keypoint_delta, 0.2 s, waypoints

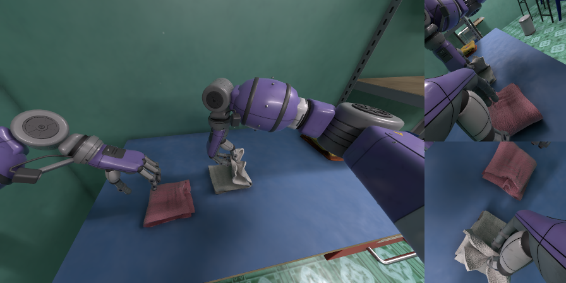R 67 326 349, 65 75 11, -74 66 -11, 3, tips 15 39 123, 20 57 125, 4 57 125, -13 52 122. L -193 324 239, 10 99 2, -98 10 -19, 54, tips 15 -12 124, 22 -81 125, 4 -81 125, -13 -82 122. Base. Head -17 36. Camera 1201, 0 58 81, 100 0 0

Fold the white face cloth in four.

R492506497501500502508495503t501511496i500493498m500497499r500501500 L500500500504500501495501500t500500500i500501500m500501500r500500500 B501500500 E502500
